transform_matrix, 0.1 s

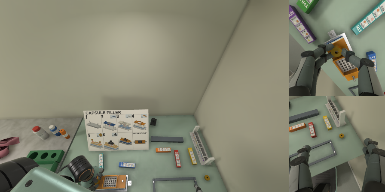R 296 -247 162, 68 0 -73, 0 -100 0, 126, tips 0 -75 146, 12 74 147, -12 74 147. L 176 311 75, 0 0 -100, 98 -18 0, 16, tips 0 18 145, 12 -16 146, -12 -14 146. Base. Camera 129 27 823, 70 24 -67, 32 -95 0
right matrix: 0.732 0.002 0.682 0.296 0.003 -1.000 0.000 -0.247 0.682 0.002 -0.732 0.162; gripper: 0.126; thumb: 0.000 -0.075 0.146; index: 0.012 0.074 0.147; middle: -0.012 0.074 0.147
left matrix: 0.180 0.984 0.000 0.176 0.984 -0.180 -0.003 0.311 -0.003 0.001 -1.000 0.075; gripper: 0.016; thumb: 0.000 0.018 0.145; index: 0.012 -0.016 0.146; middle: -0.012 -0.014 0.146
base: 0.000 0.000 0.000

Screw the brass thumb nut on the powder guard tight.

right matrix: 0.732 0.002 0.681 0.296 0.003 -1.000 0.000 -0.247 0.681 0.002 -0.732 0.162
left matrix: 0.122 0.993 -0.001 0.175 0.993 -0.122 0.001 0.312 0.001 -0.001 -1.000 0.077; gripper: 0.017; thumb: 0.000 0.020 0.145; index: 0.012 -0.017 0.147; middle: -0.012 -0.015 0.146
